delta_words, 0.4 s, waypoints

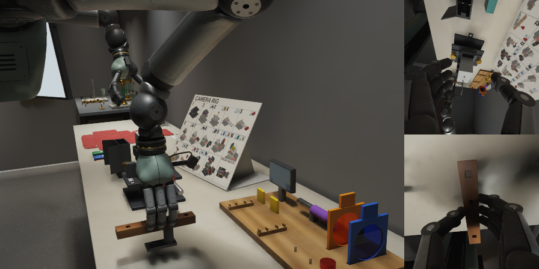R -110 339 733, 1 100 -3, 35 -4 -94, 19, tips 0 -18 144, 23 18 146, 0 18 146, -23 19 146. L -249 133 1266, 24 88 -41, 86 0 51, 70, tips 0 45 145, 23 -43 146, 0 -43 147, -23 -43 147. Base. Camera 406, -1 21 98, 100 5 0

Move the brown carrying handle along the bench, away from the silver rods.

R down 8 near 1 tipaway 0 close 15t500538475i500476489m500477490r500476489 L right 0 open 1t500500500i500499500m500499500r500500500 B500500500
